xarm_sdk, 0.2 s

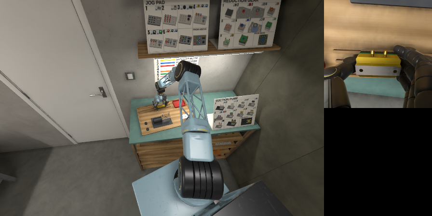R 829 -213 914, 0 2 -100, 17 99 2, 79, tips 0 -52 176, 30 44 178, 0 50 178, -30 42 178. Camera 11 169 1915, 59 -29 -75, -44 -90 0
arm.set_servo_cartesian([829.1, -213.4, 913.8, 178.9, -0.3, 170.5])
arm.set_gripper_position(441)
arm.move_thumb(0.0, -52.3, 175.8)
arm.move_index(30.3, 44.0, 178.0)
arm.move_middle(0.0, 50.1, 177.9)
arm.move_ring(-30.3, 42.4, 177.8)

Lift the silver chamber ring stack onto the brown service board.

arm.set_servo_cartesian([828.3, -213.6, 914.4, 178.9, -0.2, 170.5])
arm.set_gripper_position(357)
arm.move_thumb(0.0, -39.7, 174.4)
arm.move_index(30.3, 36.7, 177.0)
arm.move_middle(0.0, 42.8, 177.2)
arm.move_ring(-30.3, 35.6, 176.9)
